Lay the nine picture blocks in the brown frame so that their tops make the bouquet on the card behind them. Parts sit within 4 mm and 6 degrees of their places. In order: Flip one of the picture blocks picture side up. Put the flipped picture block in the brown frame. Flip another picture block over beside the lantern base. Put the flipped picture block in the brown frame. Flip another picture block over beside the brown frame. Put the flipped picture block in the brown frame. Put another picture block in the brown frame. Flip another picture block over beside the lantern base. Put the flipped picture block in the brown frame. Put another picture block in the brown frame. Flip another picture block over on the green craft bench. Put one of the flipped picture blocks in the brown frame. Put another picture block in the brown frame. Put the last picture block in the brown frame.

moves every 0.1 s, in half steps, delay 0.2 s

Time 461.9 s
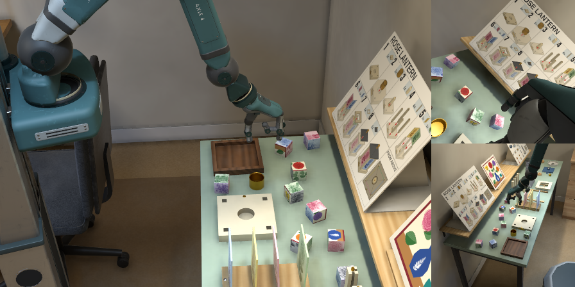C537 R523724554494600499599506513040t515509625i515584626m506544574e465587543

R500540500e498540500
R498540500e498540500
R500540500e500540500
R500540500e500540500
R500540498e500540500
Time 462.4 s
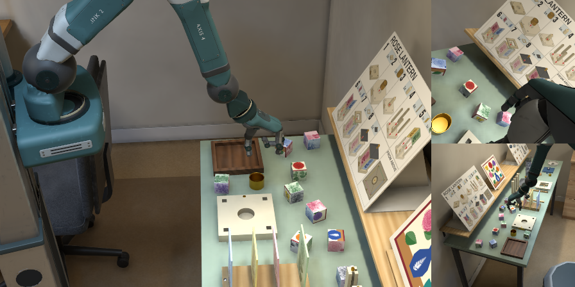C537 R523735554494600499599506513040t515509625i515584626m506544574e465598543

R500538498e498538499
R500532500e494534499
R500522500e492524500
R500510500e496512499
hold
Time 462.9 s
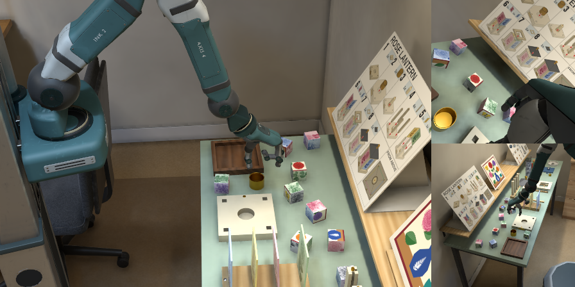C537 R523745554494600499599506513040t515509625i515584626m506544574e464609543

hold
hold
hold
R502500501
R518494506497494503500t500503500i500497500
R540492511493488506500t501513499i501488499m500500497
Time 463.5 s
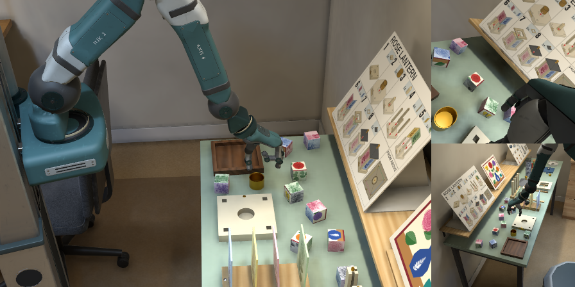C537 R523746554494600499599506513040t515509625i515584626m506544574e464610543

R566510519490482509500t500505500i500496500m500500499
R586534524486476512500t500498500i500502500m500500501
R584552525486474512500
R570556518488478511500m500500501
R542546510493486506500
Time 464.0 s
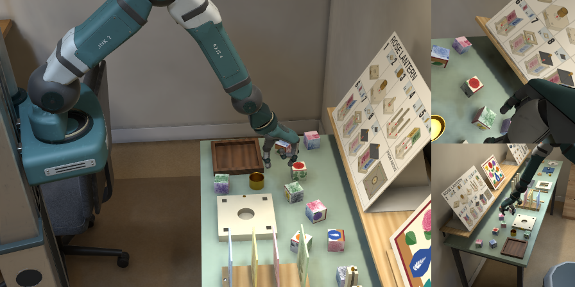C537 R536748558488599490596514525031t516515625i516579626m506544573e470617545

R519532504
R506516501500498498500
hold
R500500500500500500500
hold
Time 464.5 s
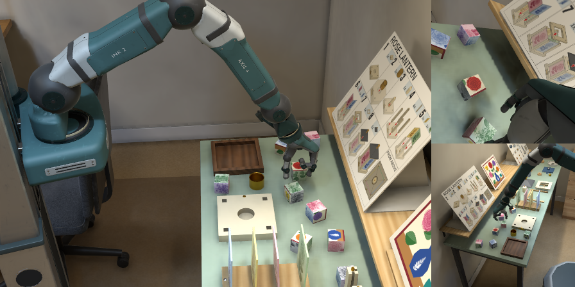C537 R546759560485597483592521535036t515512625i516581626m506544574e478630547

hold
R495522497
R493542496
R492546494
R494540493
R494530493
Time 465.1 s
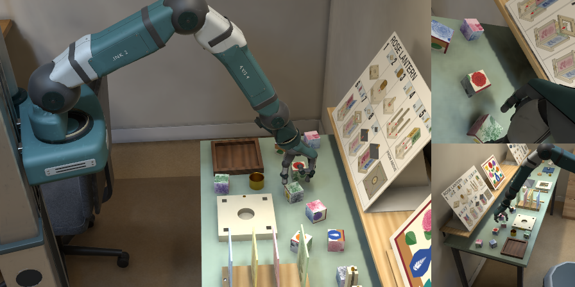C537 R545765559484597482592521534036t515512625i516581626m506544574e480634547

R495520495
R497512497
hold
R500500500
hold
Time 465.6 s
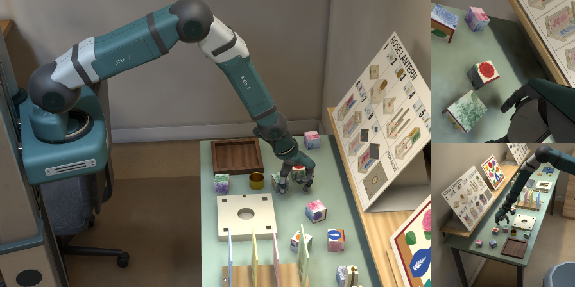C537 R544770558484597482592521534036t515512625i516581626m506544574e482638547

R500498500
R500488500
R499474502500502500500
R498456509503506503500
R496446519506512507500
R489456538510522516500
R484472551513532521500
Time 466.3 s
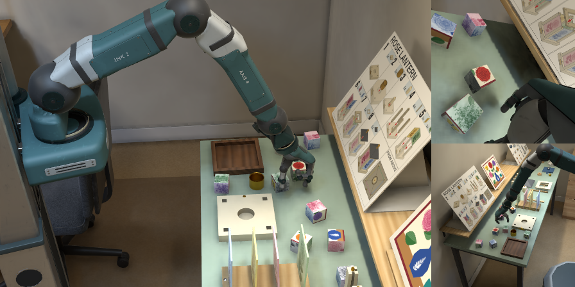C537 R544765559483597484592521533036t515512625i516581626m506544574e480633547

R486492545511526518500
R490506527505516511500
R495508512
hold
hold
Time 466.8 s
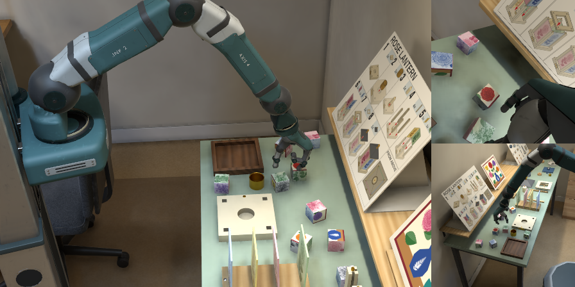C537 R540759569468595497593532515036t515512625i516581626m506544574e478630551

R500500500
R498504500
R494520499
R487538497
R485544497
R487540499
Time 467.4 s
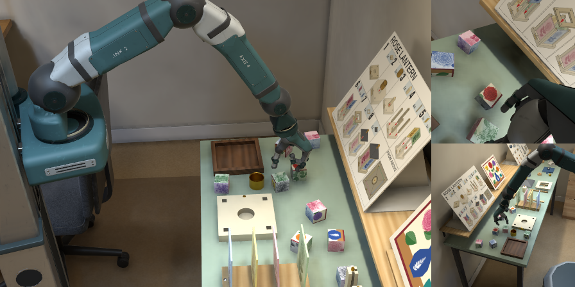C537 R539762570468595497593532515036t515512625i516581626m506544574e479633552

R489530498
R494520499
R496512499
hold
hold
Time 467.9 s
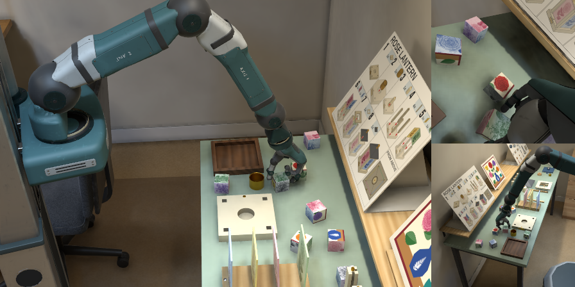C537 R536770569468595497593533515036t515512625i516581626m506544574e481637553

hold
Rt500506500i500495500
hold
Ri500495500
Rt500504500i500495500
Rt500504500i500495500
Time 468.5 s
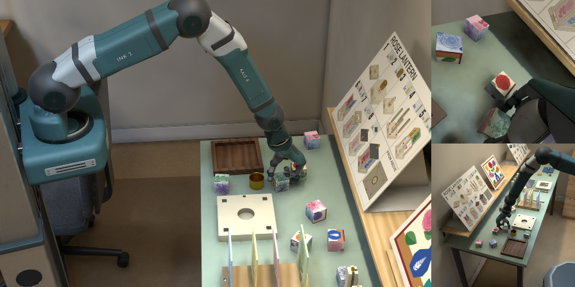C537 R536771569468595497593532515029t516516625i516577626m506544574e481637553

Rt500504500i500495500
Rt500502499i500497499m500500499
Rt500503499i500496499m500500497
R500500498502508500500t500505499i500495499
R499500496506524501500m500500497
R499502494513540501500m500500497
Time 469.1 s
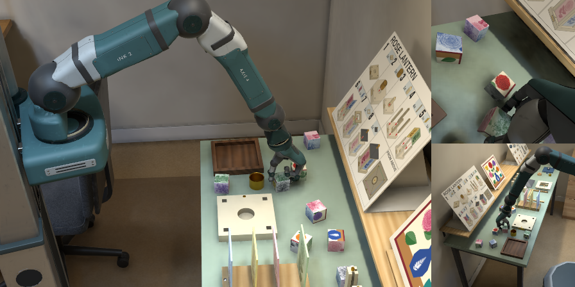C537 R536771569468595497593532515025t516518624i515573625m506544573e481637553

R498502492516552500500
R498502492520560497500
R496502491523562494500
R494502491525560492500
R494502491526558489500
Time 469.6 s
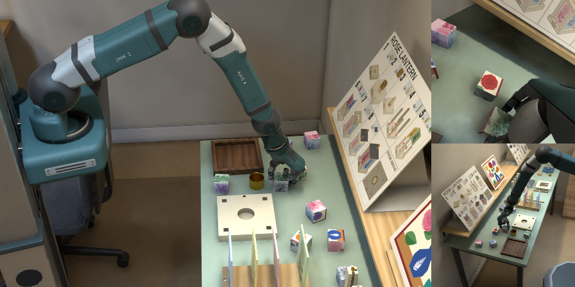C537 R536771569472593522593532482025t515519624i515573625m506544569e481636551

R492502494529556485500
R492504494532554480500
R492506494532546478500
R493506496526534479500
R493504498519522485500
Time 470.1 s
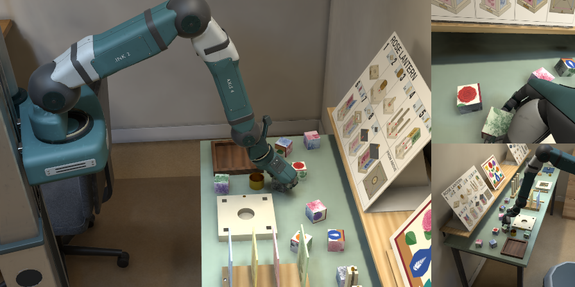C537 R535771568504584553576532444024t515519624i515573625m506544569e481636549

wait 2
R500500500500500500500
hold
Rt500502500i500498500
Rt500499500i500499500
Rt500498500i500502500
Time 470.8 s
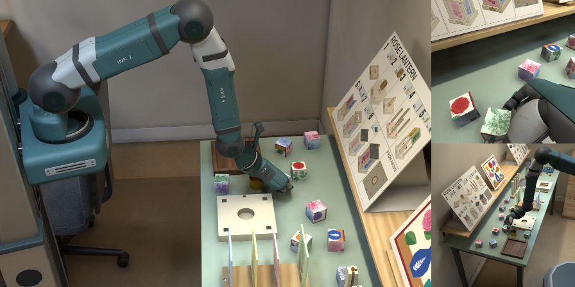C537 R535771568524575562569532435024t515519624i515573625m506544569e482639549

Rt500496500i500504500
Rt500493500i500509500m500500501
Ri500507500m500500503
Rt500497500m500500504
hold
R500492500m500500502
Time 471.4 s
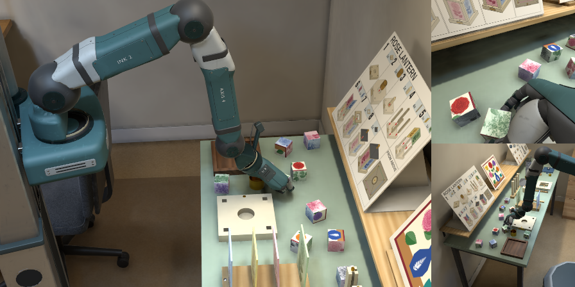C537 R535771568523575562569533435035t515512624i515581625m506544570e482639549

R500478500
R500466500494492499500m500500501
R500460502485478496500
R503466505473464492500
R504480507463450491500
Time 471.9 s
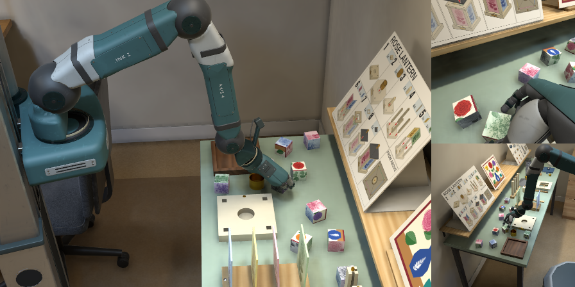C537 R535767568522576561570531436036t515511624i515582625m506544574e480635549

R502490510456442490500
R502492510456442490500
R500494510456442488500
R498498511456442488500
R499498513456442488500
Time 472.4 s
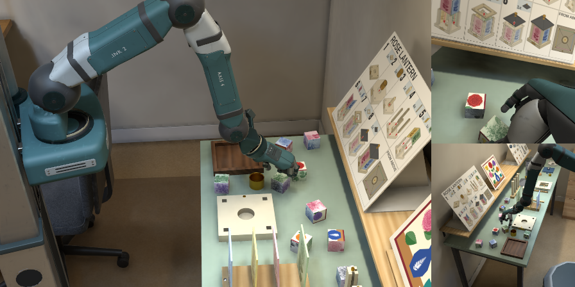C537 R535762568506592539595507468036t515511624i515582625m506544574e477629549

R497498513456442488500
R497500511456442488500
R497502511455442486500
R495504512455442486500
R494506510455442486500
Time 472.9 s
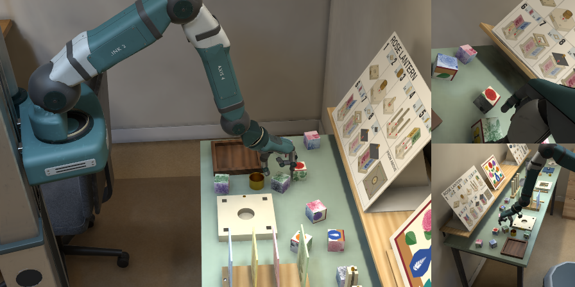C537 R534762569506600501597494524036t515511624i515582625m506544574e476628552

R494516508464452488500
R495536505478472493500
R499542502491488496500
R500534500
R500520500500500500500
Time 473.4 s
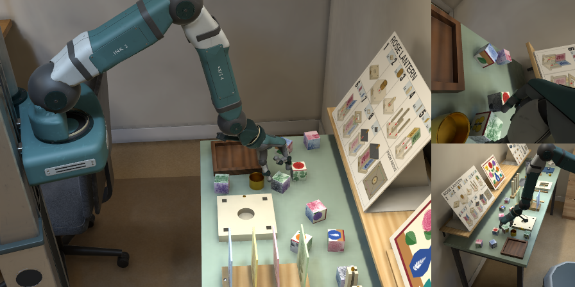C537 R534766570524593473576499565036t515511624i515582625m506544574e477632556

hold
hold
hold
Rt500505500i500495500
hold
Rt500505500i500495500
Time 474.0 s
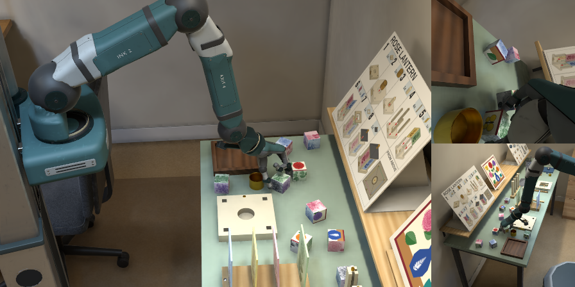C537 R534771570524593473575500566036t515512624i515581625m506544574e479636557

Rt500504500i500495500
Rt500504500i500495500
Rt500504500i500495500
Rt500504500i500495500
Rt500501500i500498500
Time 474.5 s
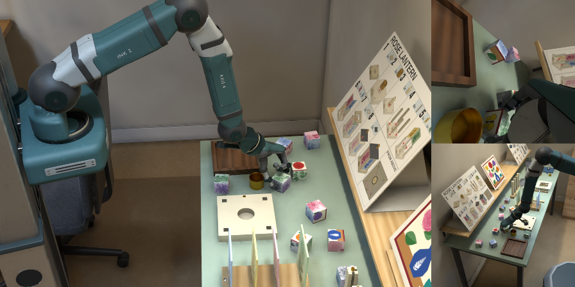C537 R534771570524593473575500566025t515519624i515573625m506544574e479636557

Rt500503499i500497499m500500498
Rm500500497
R502498500503506503500t500505499i500495499m500500497
R504492499509516512500m500500497
R508488498517528519500m500500497
R509486496524540523500
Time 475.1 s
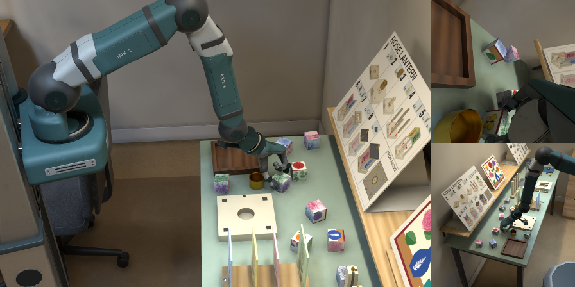C537 R534771570521594474577500564023t515519624i515572625m506544571e479636557

R509486494527548524500
R509490494528552522500
R508494492529552518500
R506496490530554513500
R504496491531554509500
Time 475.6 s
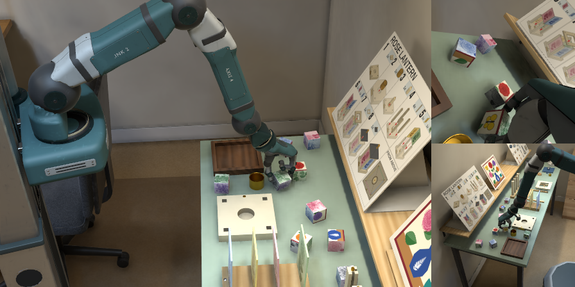C537 R535768570494600495596507528023t515519624i515572625m506544568e478633554

R502498489530554505500
R499500488532554503500
R497504488533554500500
R495506489534552498500
R495508489534550494500
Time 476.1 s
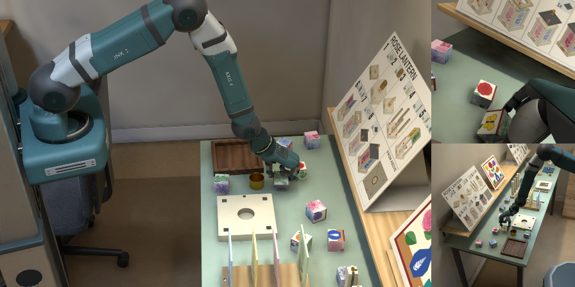C537 R536768569493596528597512480023t515519624i515572625m506544568e479633550

R495508489522534497500
R497506486502506508500
R496506484487488513500
R498508484484482512500
R499508486486482510500
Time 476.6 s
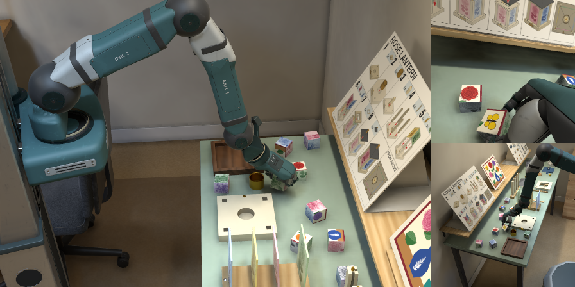C537 R535770566500591542589519459023t515519624i515571625m506544568e480634548

R497510488486482510500
R500508492483472508500
R504504499477458506500
R505502505472446505500
R504500509472442505500
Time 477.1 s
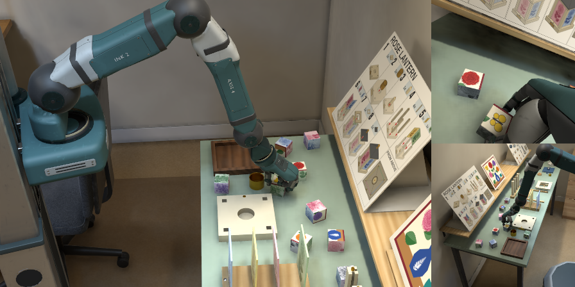C537 R534772563485596525596521479023t515519624i515571625m506544568e481635547

R505500511474444502500
R502500510475442498500
R500500510476442494500
R500500510476442494500
R498500509475442492500
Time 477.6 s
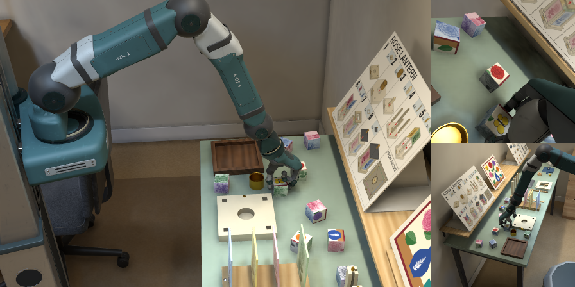C537 R535772563480598493595521522023t515519624i515571625m506544568e480635550

R496502509476444487500
R496502507477444483500
R494502508477446481500
R493502506476446477500
R491504504477448473500
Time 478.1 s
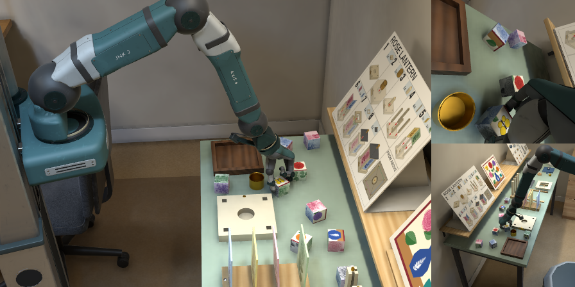C537 R535772564503594466574521564023t515519624i515571625m506544568e480635553

R491504504479456472500
R492504502481466474500
R496504501487478481500
R498502500494490491500
Rt499504500i501496500
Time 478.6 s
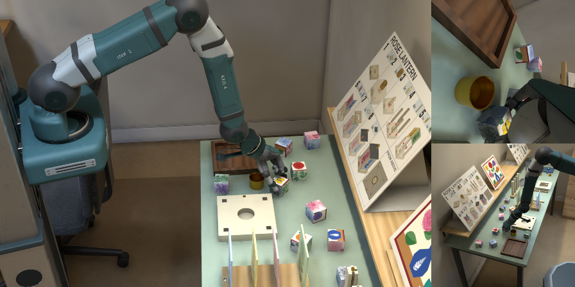C537 R534772565541580457548521585023t515519624i515571625m506544568e480636556

hold
hold
R498502499496494493500
R496504499492486483500
R496504499489482480500
